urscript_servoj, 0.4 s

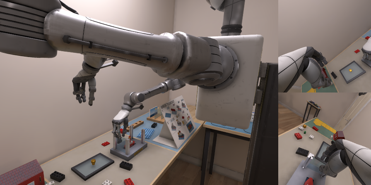R joints 56 41 -75 102 79 -42 -17, 563 -15 930, -6 4 -100, 11 99 4, 18, tips 16 35 134, 25 68 136, 6 69 135, -11 42 67. L joints 74 81 -64 123 -111 68 -121, 543 242 1198, -1 0 -100, -100 10 0, 47, tips 13 -19 134, 26 -82 136, 7 -83 136, -11 -43 71. Torso joints 873. Base. Camera -23 701 1387, 54 -82 -21, -83 -55 2
servoj([0.9791, 0.7077, -1.3134, 1.7849, 1.3792, -0.7370, -0.2944]) # right
rq_move(212) # right
set_thumb([0.016, 0.035, 0.134]) # right
set_index([0.025, 0.068, 0.136]) # right
set_middle([0.006, 0.069, 0.135]) # right
set_ring([-0.011, 0.042, 0.067]) # right
servoj([1.2953, 1.4127, -1.1083, 2.1447, -1.9405, 1.1907, -2.1061]) # left
rq_move(139) # left
set_thumb([0.013, -0.019, 0.134]) # left
set_index([0.026, -0.082, 0.136]) # left
set_middle([0.007, -0.083, 0.136]) # left
set_ring([-0.011, -0.043, 0.071]) # left
set_torso([0.873])
set_base([0.000, 0.000, 0.0000])

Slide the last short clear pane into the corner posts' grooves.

servoj([1.0031, 0.7316, -1.2945, 1.8291, 1.3894, -0.7640, -0.2603]) # right
rq_move(208) # right
set_thumb([0.016, 0.033, 0.134]) # right
set_index([0.025, 0.069, 0.136]) # right
set_middle([0.006, 0.068, 0.136]) # right
set_ring([-0.011, 0.043, 0.070]) # right
set_middle([0.007, -0.084, 0.136]) # left
set_base([0.000, 0.000, 0.0001])
